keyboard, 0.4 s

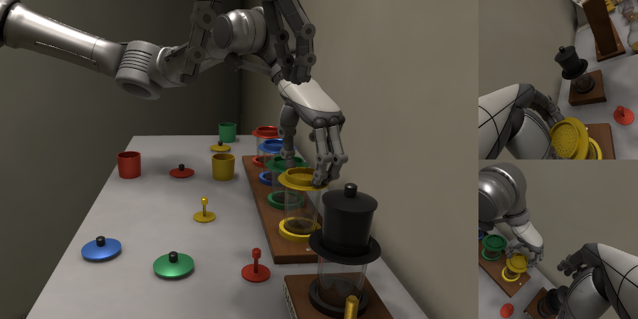R 4 48 448, 0 100 0, 96 0 29, 104, tips 9 -10 133, 25 112 135, 7 113 135, -11 113 131. L 108 215 582, -1 100 1, -60 -1 80, 53, tips 13 -15 134, 26 -84 135, 7 -84 135, -11 -46 60. Camera 344, 1 32 95, 100 -2 0

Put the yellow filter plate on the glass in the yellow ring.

L> d1 f3 s1 x15
